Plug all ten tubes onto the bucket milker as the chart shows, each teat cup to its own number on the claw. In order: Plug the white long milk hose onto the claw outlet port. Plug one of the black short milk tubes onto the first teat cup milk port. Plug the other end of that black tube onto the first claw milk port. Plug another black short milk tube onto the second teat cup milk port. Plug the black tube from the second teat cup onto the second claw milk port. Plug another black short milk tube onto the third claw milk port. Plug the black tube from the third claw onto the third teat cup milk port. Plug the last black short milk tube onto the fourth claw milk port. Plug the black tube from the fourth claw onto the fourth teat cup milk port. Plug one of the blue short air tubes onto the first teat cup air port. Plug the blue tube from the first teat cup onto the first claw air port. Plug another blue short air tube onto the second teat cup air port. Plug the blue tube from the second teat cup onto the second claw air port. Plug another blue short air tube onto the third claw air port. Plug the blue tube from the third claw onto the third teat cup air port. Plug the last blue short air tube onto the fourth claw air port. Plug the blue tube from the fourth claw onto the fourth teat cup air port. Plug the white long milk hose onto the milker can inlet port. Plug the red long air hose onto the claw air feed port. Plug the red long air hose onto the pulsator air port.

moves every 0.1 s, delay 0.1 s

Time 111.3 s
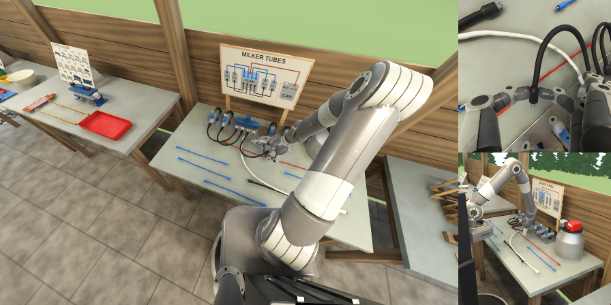C556 R553697379457589518448460575011t500481657i530599675m500515659r470599675e575550315 E502556

R505508520523477513500
R508512525524480511500
R511519532524485508500
R510521531519492505500e536552498
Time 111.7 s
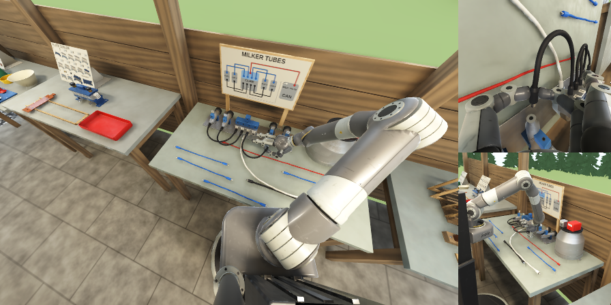C556 R556701389438573527437432538011t500481657i530599675m500515659r470599675e600568312 E502556

R508517524511499502500
R504511514
hold
R500501500501501500500
